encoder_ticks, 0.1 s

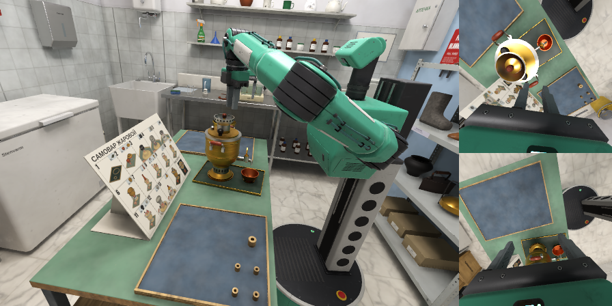R joints 127 50 -97 110 -60 102 -15, 478 -235 334, -1 0 -100, -97 23 1, 94. L joints 118 26 -87 93 116 -102 -76, 535 69 352, 1 -1 -100, -54 84 -1, 28. Torso joints 537. Base. Camera 557 852 541, -3 -90 -44, -100 0 8
3490,2617,947,3302,1364,3208,1879,94,3387,2341,1060,3110,3364,883,1182,28,537,0,0,2048

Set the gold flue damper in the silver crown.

3490,2617,947,3302,1364,3209,1878,94,3399,2432,1058,3186,3377,873,1170,28,537,0,0,2048
